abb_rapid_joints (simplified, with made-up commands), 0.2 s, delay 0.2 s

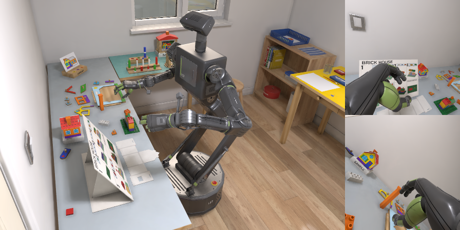R joints -39 31 10 131 -39 -31 60, 378 -381 111, 64 -30 -71, 73 -6 68, 55, tips 15 12 124, 24 81 125, 6 81 125, -10 40 66, -22 39 60. L joints 48 65 -28 92 117 -62 11, 507 272 337, -9 -77 -63, -96 24 -15, 38, tips 15 -20 124, 24 -74 125, 6 -73 125, -10 -40 66, -22 -40 59. Torso joints 396. Base. Camera 1033 1226 1109, -47 -68 -56, -84 54 3
T_ROB_R: MoveAbsJ [-38.7,30.5,10.4,130.8,-39.0,-30.5,60.3], v10, fine, tool0;
T_ROB_R: g_MoveTo 54.5;
T_ROB_R: Set_thumb [15.2,11.7,124.3];
T_ROB_R: Set_index [23.7,81.4,125.3];
T_ROB_R: Set_middle [6.1,81.2,124.8];
T_ROB_R: Set_ring [-10.4,40.3,66.2];
T_ROB_R: Set_little [-21.8,39.4,59.7];
T_ROB_L: MoveAbsJ [47.5,65.0,-28.3,91.6,117.0,-61.5,11.1], v10, fine, tool0;
T_ROB_L: g_MoveTo 38.2;
T_ROB_L: Set_thumb [15.3,-19.9,124.2];
T_ROB_L: Set_index [23.9,-73.5,125.1];
T_ROB_L: Set_middle [6.3,-72.7,124.8];
T_ROB_L: Set_ring [-9.5,-39.9,66.0];
T_ROB_L: Set_little [-21.7,-39.6,59.1];
Set_torso [396.1];
Set_base [0.0,0.0,0.0];

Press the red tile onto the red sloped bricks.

T_ROB_R: MoveAbsJ [-38.6,30.5,10.2,131.0,-39.1,-30.8,60.1], v80, fine, tool0;
T_ROB_R: g_MoveTo 55.1;
T_ROB_R: Set_thumb [15.3,11.8,124.3];
T_ROB_R: Set_index [23.6,81.5,125.3];
T_ROB_R: Set_ring [-10.5,40.3,65.4];
T_ROB_R: Set_little [-21.5,39.4,59.7];
T_ROB_L: MoveAbsJ [47.4,65.1,-28.1,91.4,117.3,-61.6,10.8], v60, fine, tool0;
T_ROB_L: g_MoveTo 38.3;
T_ROB_L: Set_thumb [15.5,-19.2,124.2];
T_ROB_L: Set_index [24.0,-73.6,124.9];
T_ROB_L: Set_middle [6.3,-72.8,124.8];
T_ROB_L: Set_ring [-9.5,-39.8,65.9];
T_ROB_L: Set_little [-21.6,-39.6,59.2];
Set_base [1.9,21.7,-2.7];
